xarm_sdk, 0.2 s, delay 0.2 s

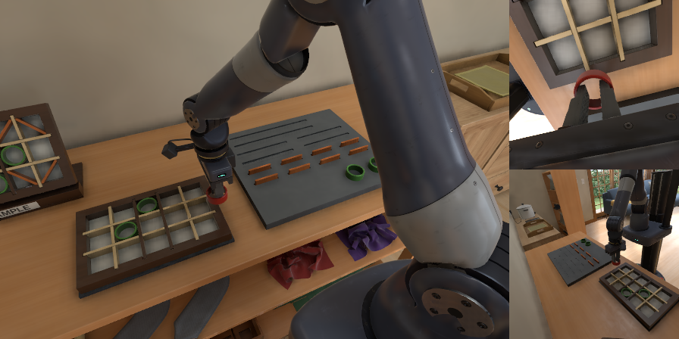R 476 188 89, 1 0 -100, 100 0 1, 18. Base. Camera 6 302 605, 67 -30 -68, -41 -91 0
arm.set_servo_cartesian([476.5, 188.4, 88.5, 179.6, 0.2, 89.9])
arm.set_gripper_position(140)
base.move(0.0, 0.0, 0.0)

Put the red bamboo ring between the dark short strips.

arm.set_servo_cartesian([489.8, 283.1, 87.9, 179.5, -0.1, 89.9])
arm.set_gripper_position(194)
